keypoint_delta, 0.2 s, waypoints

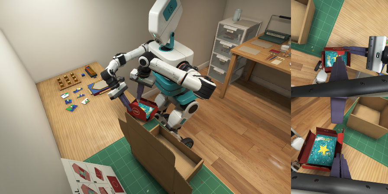R -146 756 744, 47 82 -34, -53 -5 -85, 1. L -80 647 735, -23 97 7, -90 -23 38, 0. Base. Camera 1683, -4 66 75, 100 7 0

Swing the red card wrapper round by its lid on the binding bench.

R484502513493498486495498495 L473503508512503500511501496 B500500500
